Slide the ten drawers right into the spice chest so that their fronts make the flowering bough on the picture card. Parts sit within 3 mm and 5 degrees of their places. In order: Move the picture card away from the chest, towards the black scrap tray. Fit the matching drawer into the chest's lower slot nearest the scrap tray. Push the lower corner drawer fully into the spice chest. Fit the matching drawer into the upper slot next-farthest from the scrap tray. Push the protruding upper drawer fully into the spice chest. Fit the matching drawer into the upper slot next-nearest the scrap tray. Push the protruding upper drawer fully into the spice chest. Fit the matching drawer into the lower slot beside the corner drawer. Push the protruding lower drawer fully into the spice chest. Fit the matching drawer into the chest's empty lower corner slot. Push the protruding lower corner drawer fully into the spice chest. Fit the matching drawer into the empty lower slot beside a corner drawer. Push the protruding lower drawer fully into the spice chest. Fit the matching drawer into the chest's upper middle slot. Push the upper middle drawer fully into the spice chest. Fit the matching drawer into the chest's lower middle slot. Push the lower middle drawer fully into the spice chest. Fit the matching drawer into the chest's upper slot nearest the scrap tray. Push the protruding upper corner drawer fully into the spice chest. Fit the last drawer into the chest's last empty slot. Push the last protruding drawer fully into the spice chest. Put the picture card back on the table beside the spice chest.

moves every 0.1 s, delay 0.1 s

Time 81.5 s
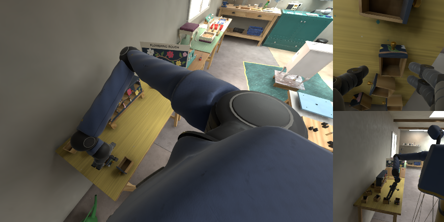C553 R397692300464592515460500408082t500447677i515552678m485552678e452574386

R499522493
R499527494t500501500i500499500
R500524496t500504500i500497500m500497500e505517499
R500518498t500501500i500499500m500500499e505511500
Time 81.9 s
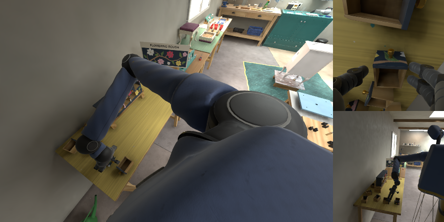C553 R397702298464592515460500408082t500447677i515551678m485552678e453582384

R500508499t500505500i500496500m500496500e506507502
Rt500499500i500500499m500499500e505505502
R501499498t500499500i500501500
Rt500504500i500496500m500496500
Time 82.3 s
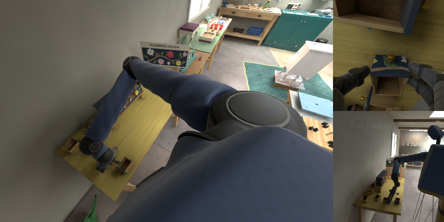C553 R397705298464592515460500408077t500450677i515549678m485549678e454585384

Rm500495500
Ri500495500m500495500
Rt500505500i500495500m500495500
Rt500502500i500499500m500499500
Rt500507499i500495500m500495500
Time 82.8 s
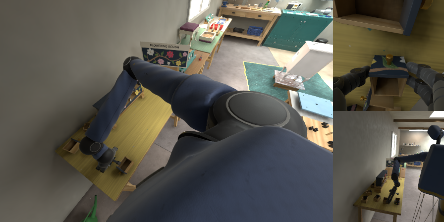C553 R397705298464592515461499408068t500454677i515544678m485545678e454585384

Rt500513498i500491499m500490499
Rt500516497i500488498m500488498
R500498499m500488498
R500492499t500517497i500487498m500486498
R500484498t500516497m500487498
R500476498t500515497i500488498m500488498
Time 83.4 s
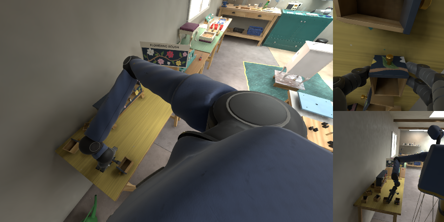C553 R397703298464592515461499408065t500456677i515543678m485543678e454584384

R499470498t500514497i500489498
R499473498
R500481498i500489499e496482501
R500489498t500514498e498490499
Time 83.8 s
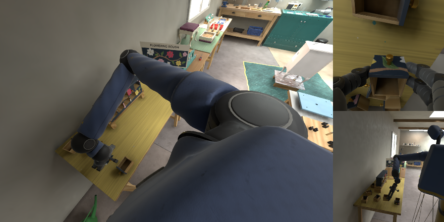C553 R397693298464592515461499408065t500456676i515543678m485543678e452577385

hold
hold
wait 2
R500499499
R500500499
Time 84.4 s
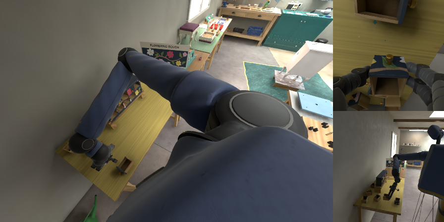C553 R397692298464592515460500408065t500456677i515543678m485543678e451574384

hold
Rt500513498i500490499m500489499
hold
hold
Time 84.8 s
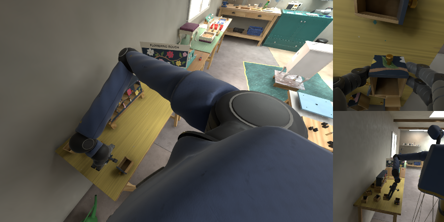C553 R397692298464592515461500408065t500456677i515543678m485543678e451575384

R502489502
R504480509
R510481523
R517488538e548487533
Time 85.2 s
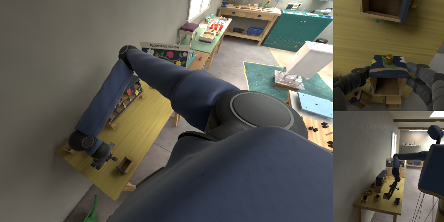C553 R397688300464592515461500408065t500456677i515543678m485543678e453572386

R522494549500501500500e563491539
R523496553e572494539
R523496554500501500500e576495534
R523494553500502500500e576492530
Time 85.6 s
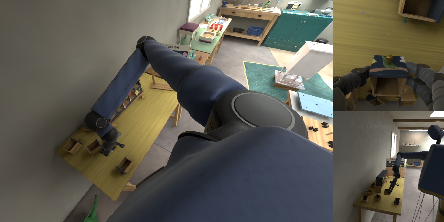C553 R406685320464592515460499408065t500456677i515543678m485543678e476567400

R523493552e577493524
R523492553500501500500e579492520
R523492554500501501500e579491514
R524494554500502501500e576491510
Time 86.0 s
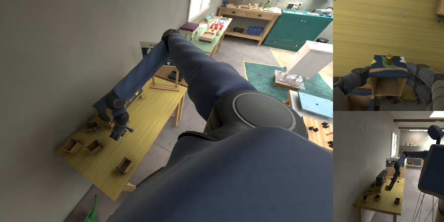C553 R415682343465592515458499409065t500456677i515543678m485543678e507563411

R524495553
R523495554
R522495554501502500500e561494499
R521494554e555494496
